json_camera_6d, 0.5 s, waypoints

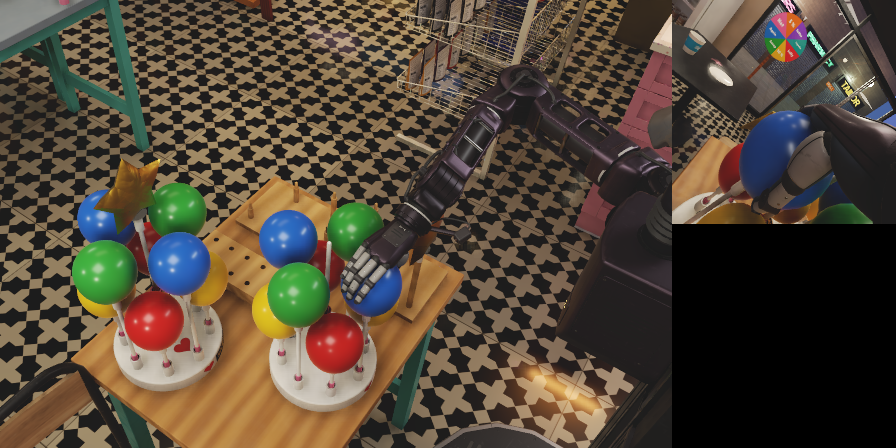R 63 106 1099, -36 79 50, -58 23 -78, 81, tips 12 -12 102, 19 97 99, 2 94 104, -11 94 100, -25 89 85. Base. Camera 1204, 4 -67 -74
{"arm": {"position": [0.063, 0.106, 1.099], "rotation": [0.735, 0.565, -0.374, -0.577, 0.231, -0.784], "gripper": 0.081, "thumb": [0.012, -0.012, 0.102], "index": [0.019, 0.097, 0.099], "middle": [0.002, 0.094, 0.104], "ring": [-0.011, 0.094, 0.100], "little": [-0.025, 0.089, 0.085]}, "base": [0.000, 0.000, 0.000]}

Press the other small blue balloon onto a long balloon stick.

{"arm": {"position": [0.061, 0.103, 1.089], "rotation": [0.735, 0.572, -0.364, -0.579, 0.251, -0.775], "gripper": 0.080, "thumb": [0.012, 0.000, 0.105], "index": [0.018, 0.090, 0.102], "middle": [0.003, 0.085, 0.106], "ring": [-0.010, 0.092, 0.101], "little": [-0.023, 0.088, 0.086]}, "base": [0.000, 0.000, 0.000]}
